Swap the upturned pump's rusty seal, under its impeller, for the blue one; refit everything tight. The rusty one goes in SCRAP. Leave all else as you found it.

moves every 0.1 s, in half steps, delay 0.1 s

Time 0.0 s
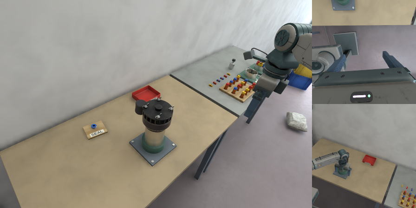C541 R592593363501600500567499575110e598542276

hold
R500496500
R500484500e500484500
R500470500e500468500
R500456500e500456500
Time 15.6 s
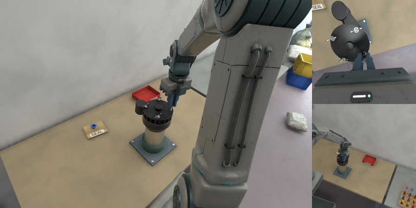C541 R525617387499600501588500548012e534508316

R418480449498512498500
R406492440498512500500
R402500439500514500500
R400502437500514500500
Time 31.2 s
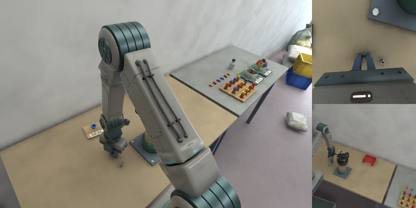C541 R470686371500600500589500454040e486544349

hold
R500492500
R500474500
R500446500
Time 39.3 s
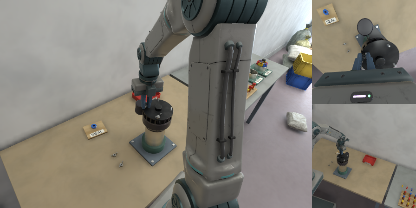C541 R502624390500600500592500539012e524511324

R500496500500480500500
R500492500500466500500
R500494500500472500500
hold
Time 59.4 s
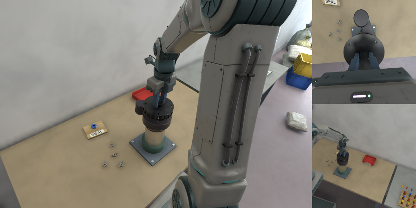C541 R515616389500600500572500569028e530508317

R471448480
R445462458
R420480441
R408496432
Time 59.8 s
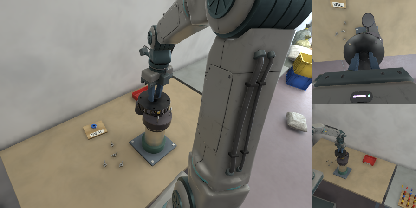C541 R505608382500600500572499569028e529506309

R404508432
R404514432
R404520430
R406526430
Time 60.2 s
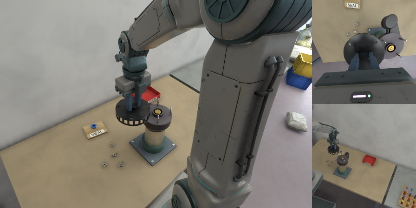C541 R486611368501600500572499569028e526506305

R408534432
R409542435
R413552438
R416560442
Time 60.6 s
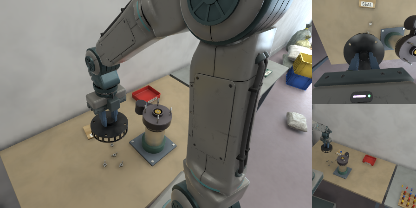C541 R467619355501600500572499569028e519507309

R423572446e448522547
R430580451
R440590455
R449598461
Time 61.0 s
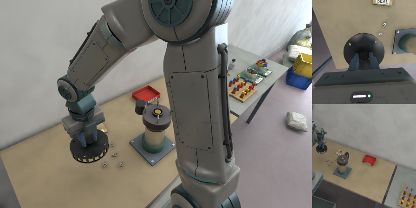C541 R452635345500600500572500569028e507513318

R457606469
R466610477
R475612483
R482614486
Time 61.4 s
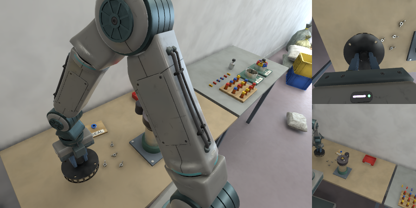C541 R445658340500600500572500569028e489524326

R489608492
R495596497
R498568500
R500540500
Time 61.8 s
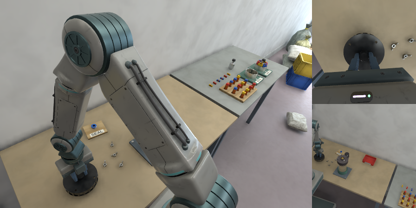C541 R443678339500600500572500569028e475537329

R500516500
hold
hold
R502506500500500500516
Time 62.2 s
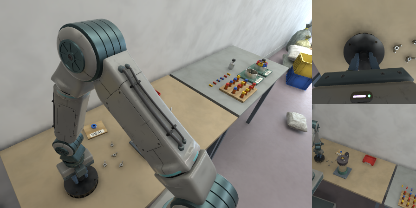C541 R443679339500600500572500569028e474538329

hold
hold
hold
R500490500
R500470500
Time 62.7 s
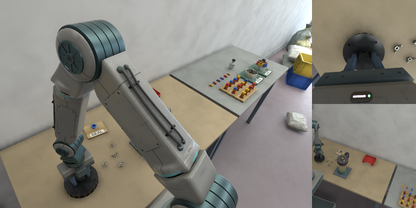C541 R443679339500600500572500569044e474538329

R500444500
R504424501
R509408506500500500516
R514396509
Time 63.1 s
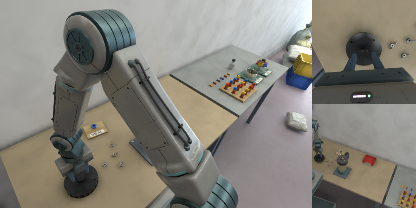C541 R443667339500600500572500569044e483528327

R523392517
R532394523
R543402531
R552408537
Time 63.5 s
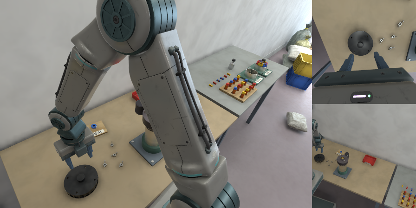C541 R449646343499600501572500569060e501516321

R561418543
R568426548
R575438554
R580446557
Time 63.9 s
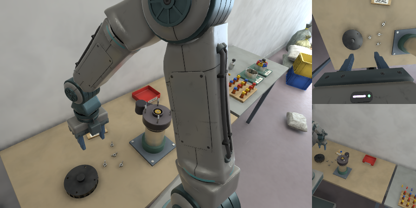C541 R462629351499600500572500569060e515509314

R584456560
R585464562
R589470565
R591476565
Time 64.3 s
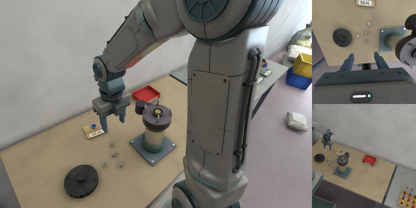C541 R479621363500600500572500569060e523507310

R591482565
R591488565
R591492565
R591494567
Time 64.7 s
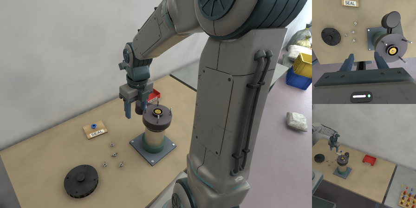C541 R498617376500600500572500569060e528507312

R586506560e523510535
R571522551
R550538537
R523548517
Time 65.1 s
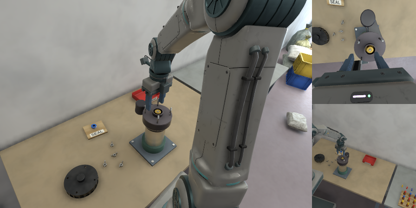C541 R514619388500600500572500569060e531509320

R505548503
R498542500
R498532500
R500526500
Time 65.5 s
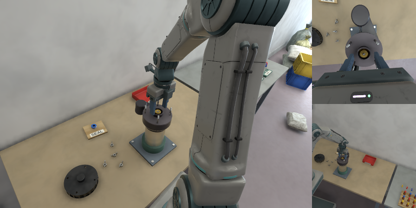C541 R515629389500600500572500569060e531512326

R500516500
hold
hold
hold
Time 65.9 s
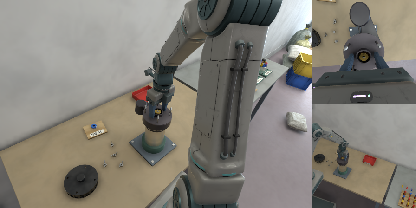C541 R515631389500600500572500569060e531512327

R500500500500500500460
R500500500500500500460
R500500500500500500460
R500500500500500500490
R500494500500500500490
R500484500500500500490
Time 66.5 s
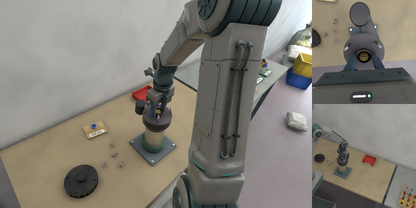C541 R515631389500600500572500569045e531512327

R500472500
R500462498
R500450500
R500438500
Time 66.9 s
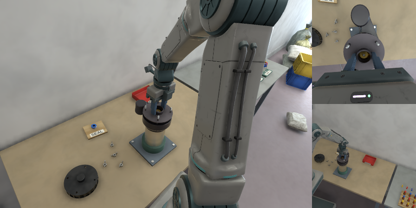C541 R515626389500600500572500569045e531510322

R513438509500508500500
R538452524500524500500
R565472544500536500500
R583490555500540500500
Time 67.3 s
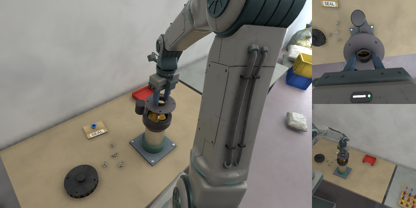C541 R522614393500600500581500558045e533509319

R590504559500540500500
R592512559500540500500
R592518559500540500500
R588526559500540500500
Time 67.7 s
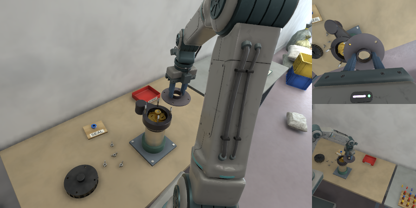C541 R538616404500600500593500537045e537513329

R586534558500542500500
R583544555500540500500
R579554553500540498500
R574564548502540498500
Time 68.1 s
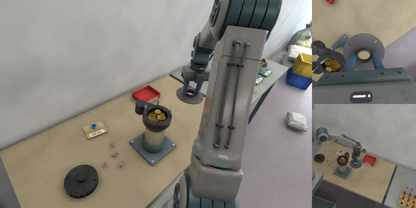C541 R556623415500600499600500509045e542521342

R567572544502540498500
R560582539500540500500
R550590535500540500500
R543596529500540500500e527564557
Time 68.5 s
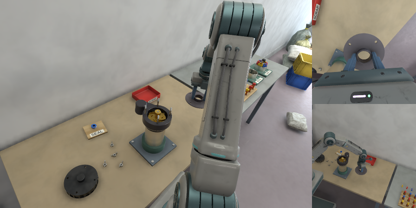C541 R569639424500600499598500481045e547533356

R536598524502540500500
R529602518502542500500
R520606512500542498500
R513608509500540498500
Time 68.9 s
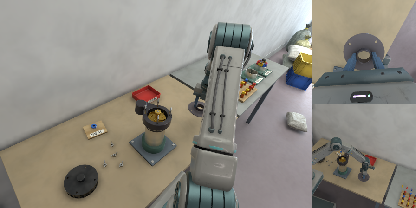C541 R576659428500600500588500453045e550547366

R509602506500540500500
R507592504500540500500
R504574503500532500500
R498552502
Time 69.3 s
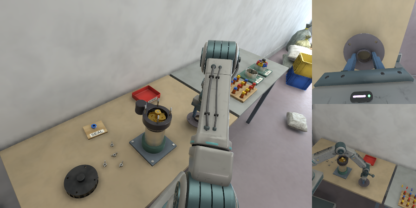C541 R578681429500600499570500429045e551560374

R500526500
R500508500
hold
hold
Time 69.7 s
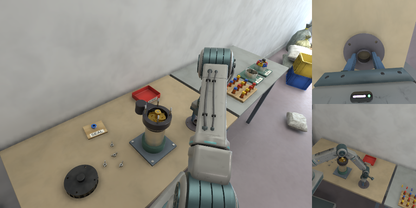C541 R578685429500600500569500428045e551562375

R500504498502500500515
hold
R498502500500500500500
hold
R500490500
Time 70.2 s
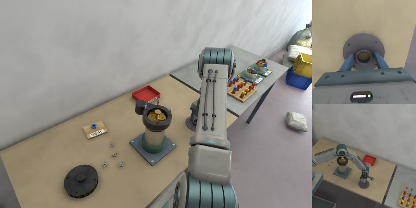C541 R578685429500600500569500428060e551563375

R500472498
R500444500
R498420500
R496404497500500500478
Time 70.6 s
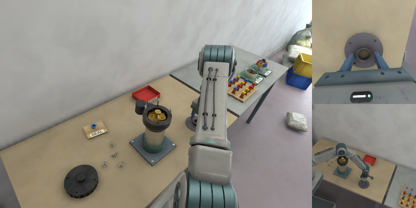C541 R578678429500600500569500428060e549556372

R493392494
R489386494
R486386489
R478388485
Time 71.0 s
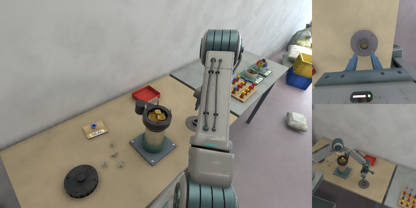C541 R576656428500600500569500428038e546542363

R471390482
R462394476
R453400468
R442410462
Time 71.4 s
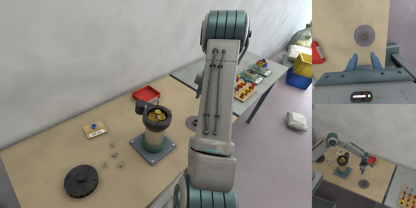C541 R570634424500600500569500428038e540529352

R432422454
R421438447498526500500
R412456441498574502500
R406474440498612502500
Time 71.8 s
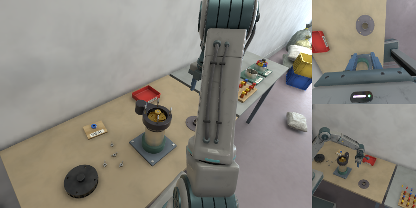C541 R553618413500600500552500415038e531518338

R404488438500626500500
R404496438498626500500
R404500438498626500500
R408502439498624500500
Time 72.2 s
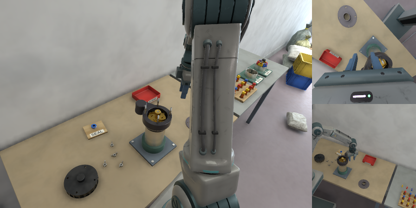C541 R536617402500600500479500402038e521513326

R408506439500622500500e474482446
R419518445500610500500
R441544460500582500500
R464562476498550500500
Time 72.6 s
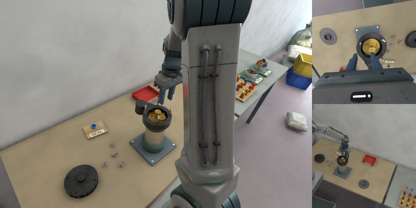C541 R519619391500600501415500447038e515511318

R484556491
R496538497
R502524500
R502516500
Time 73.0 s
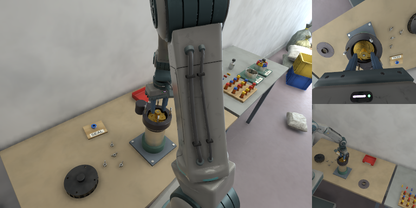C541 R515629389500600500408500460038e511513322

hold
hold
hold
R500500500500500500462
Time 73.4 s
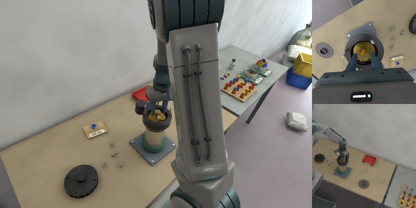C541 R516631389500600500409500460038e511513323

hold
hold
hold
R500500500500484500500
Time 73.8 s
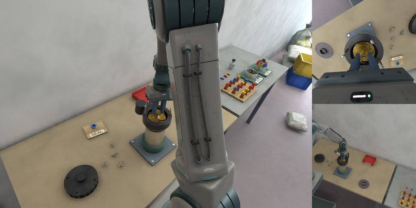C541 R515631389500600500409500460024e511513323

R500500502500440500500
R500500502502398500500
R500498500502380500500
R500498500500378500500
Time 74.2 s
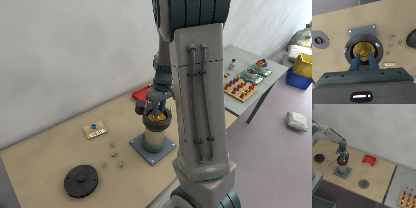C541 R515631389500600500437500422024e514513324

R500498500500378500500
R500498500500376502500
R500498500500376502500
R498498500500378502500
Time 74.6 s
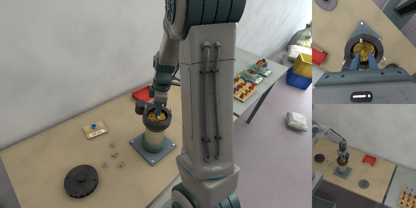C541 R515631389500600500518500402024e519512324

R498496500500378500500
R498496498500378500500
R498496498500378500500
R498496498500378502500
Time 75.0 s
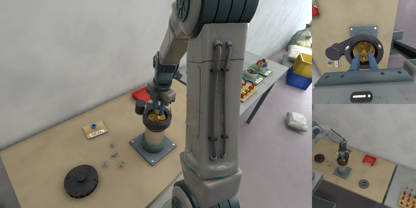C541 R515631389500600500586500448024e523512325

R500496498500378502500
R500496498500378500500
R500494498500376500500
R500494498500376500500e528498502
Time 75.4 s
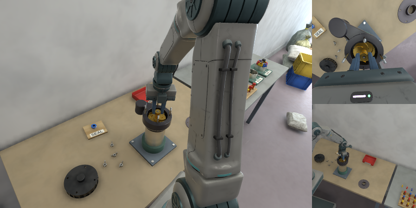C541 R515631389500600500595500530024e527512326

R500494498500378502500
R500494498500378502500
R502494498500378500500
R502494498500378500500
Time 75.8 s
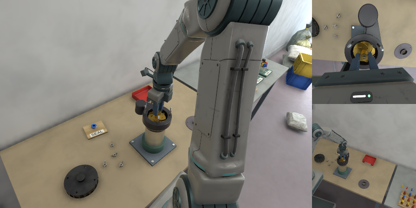C541 R515631389500600500529500596024e532512327

R502492498500378500500
R502492500500378500500
R502492500500378500500
R502492500500378500500
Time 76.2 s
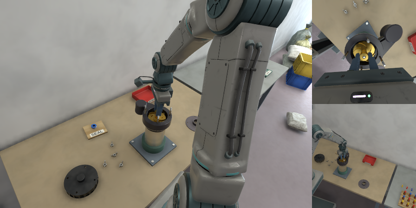C541 R515630389500600500457500590024e536512328

R502492500500376500500
R502492500500394500500
R502492502500440500500
R500492502500480500500
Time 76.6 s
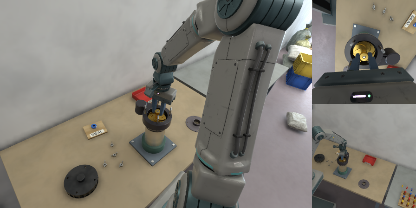C541 R515630389500600500406500534024e540513328

hold
hold
R500492502502500500514
hold
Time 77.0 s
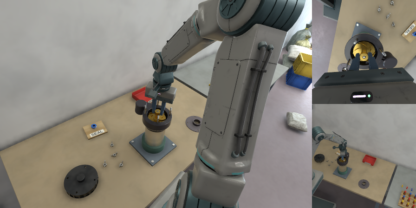C541 R515630389500600500405500531024e540513329

hold
hold
R500502500498520500500
R500502498498566500500
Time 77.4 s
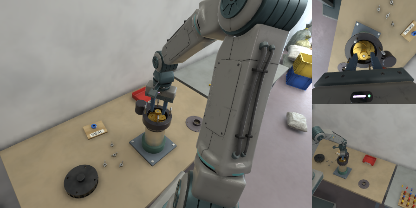C541 R515629389500600501405500531038e540512328

R500500498500606500500
R500500500500624500500
R500500500500628500500
R500502500500628500500
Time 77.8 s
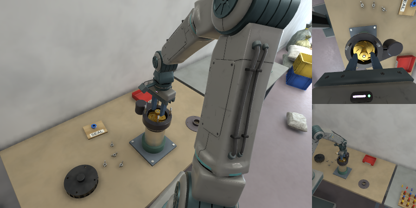C541 R515629389500600500449500586038e535512327

R500502500498628500500
R500500500498628500500
R500500500498628500500
R500500500500628498500
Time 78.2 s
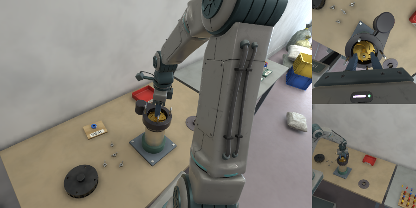C541 R515630389500600500535500594038e531512326

R500500500500628498500
R500500500500628500500
R500500500500628500500e488500498
R500502500500628500500
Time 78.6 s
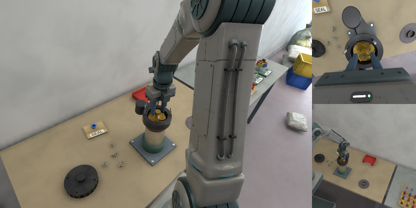C541 R515630389500600500595500531038e527511325

R500502500500628500500
R498502500500628500500
R500500500500628500500
R500500500500628500500
